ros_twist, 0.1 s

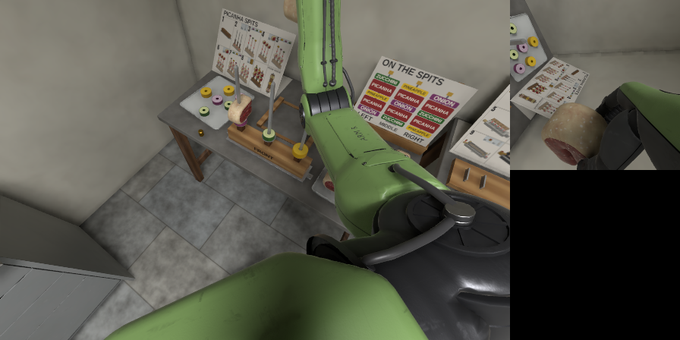R 640 -379 593, 22 -71 -67, 93 37 -8, 48, tips 15 13 125, 22 76 126, 4 77 126, -12 76 121. Base. Camera 112 -27 834, 45 -20 -87, -40 -92 0

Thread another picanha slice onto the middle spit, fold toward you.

twist: {linear: {x: -0.006, y: -0.005, z: 0.002}, angular: {x: 0.00, y: 0.00, z: 0.00}}
gripper: {position: 0.034}
thumb: {thumb_x: 0.000, thumb_y: 0.000, thumb_z: 0.000}
index: {index_x: 0.000, index_y: 0.000, index_z: 0.000}
middle: {middle_x: 0.000, middle_y: 0.000, middle_z: 0.000}
ring: {ring_x: 0.000, ring_y: 0.000, ring_z: 0.000}
cmd_vel: {linear: {x: 0.000, y: 0.000}, angular: {z: 0.00}}
